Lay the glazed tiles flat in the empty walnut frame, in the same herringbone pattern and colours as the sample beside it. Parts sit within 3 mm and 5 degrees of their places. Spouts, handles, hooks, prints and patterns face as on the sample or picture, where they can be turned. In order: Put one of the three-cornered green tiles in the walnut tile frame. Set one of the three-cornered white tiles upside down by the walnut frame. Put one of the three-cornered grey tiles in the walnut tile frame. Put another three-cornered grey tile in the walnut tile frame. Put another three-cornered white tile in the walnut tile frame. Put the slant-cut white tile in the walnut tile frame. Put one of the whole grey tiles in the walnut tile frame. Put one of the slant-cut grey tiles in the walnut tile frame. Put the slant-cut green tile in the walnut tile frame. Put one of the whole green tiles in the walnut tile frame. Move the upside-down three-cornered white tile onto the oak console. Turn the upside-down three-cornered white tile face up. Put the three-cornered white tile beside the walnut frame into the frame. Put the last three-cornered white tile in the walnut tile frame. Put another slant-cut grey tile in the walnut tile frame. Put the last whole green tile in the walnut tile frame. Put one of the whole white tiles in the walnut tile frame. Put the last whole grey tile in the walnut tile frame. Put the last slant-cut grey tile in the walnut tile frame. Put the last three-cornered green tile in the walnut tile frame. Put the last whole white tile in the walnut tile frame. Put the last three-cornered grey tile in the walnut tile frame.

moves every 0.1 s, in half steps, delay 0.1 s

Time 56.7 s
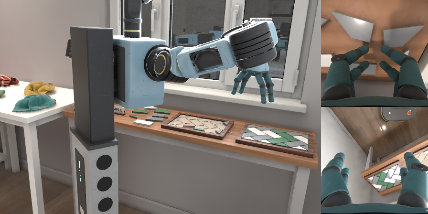C517 R582559491500600500447500585112t519434631i519566631m481566631r481434631e555512420 L416615688501600499408502539022t519519631i519481630m481481631r481519631e401538618

L429506560
L453502541
L476498521
hold
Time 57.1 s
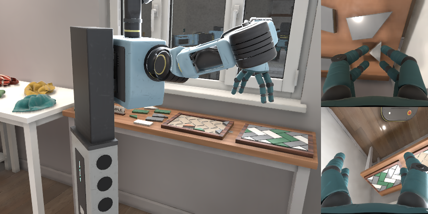C517 R582559492500600500447500585112t519434631i519566631m481566631r481434631e555512420 L404617698501600499408501538022t519519631i519481630m481481631r481519631e409538626

hold
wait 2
L499498498
L499500498
L499510498
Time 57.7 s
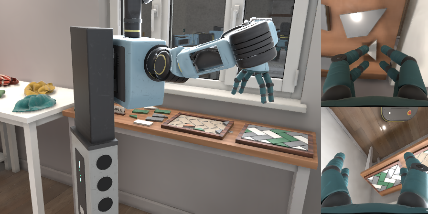C517 R582559492500600500447500585112t519434631i519566631m481566631r481434631e555512420 L404617698500600500408500538022t519519631i519481630m481481631r481519631e410538626

L501522497
L503528498
L502530499502500499500
L500524500
